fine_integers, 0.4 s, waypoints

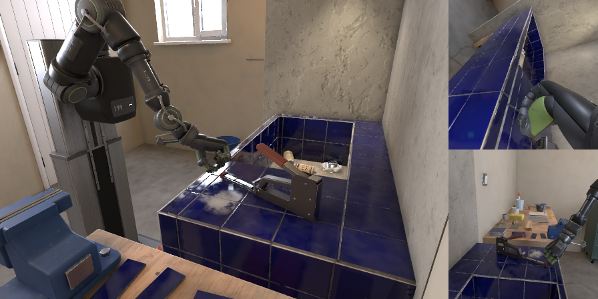R 511 -48 17, 44 -17 -88, 41 91 3, 0, tips 19 39 97, 22 57 95, 6 50 70, -12 46 63, -26 44 58. Camera 845 -695 364, -41 84 -36, 90 43 -3
51051,-4835,1710,5659,25904,-975,0,1867,3940,9736,2232,5683,9530,636,4975,7025,-1198,4635,6332,-2572,4398,5780

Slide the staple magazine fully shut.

52230,-5346,571,5558,25467,-1101,0,1865,4319,9647,2234,5465,9428,635,4989,6994,-1197,4645,6311,-2567,4401,5742
